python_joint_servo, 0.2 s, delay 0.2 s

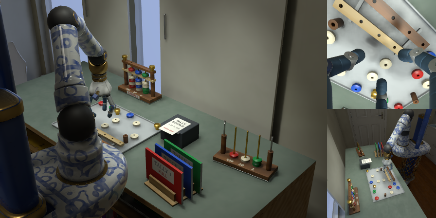R joints -61 41 -23 100 22 43 -73, 406 331 117, 0 0 -100, -16 99 0, 55, tips 0 -35 146, 31 18 146, -31 18 146. Torso joints 571. Base. Camera -578 -988 1029, 62 61 -49, 70 -72 -1
arm.servo_j([-1.068, 0.723, -0.406, 1.747, 0.387, 0.754, -1.267])
arm.gripper.move(0.055)
arm.move_thumb(0.000, -0.035, 0.146)
arm.move_index(0.031, 0.018, 0.146)
arm.move_middle(-0.031, 0.018, 0.146)
torso.move(0.571)
base.move(0.000, 0.000, 0.000)

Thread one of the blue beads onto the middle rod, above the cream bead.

arm.servo_j([-1.204, 0.904, -0.362, 1.508, 0.400, 0.798, -1.109])
arm.move_thumb(0.000, -0.036, 0.146)
arm.move_index(0.032, 0.019, 0.146)
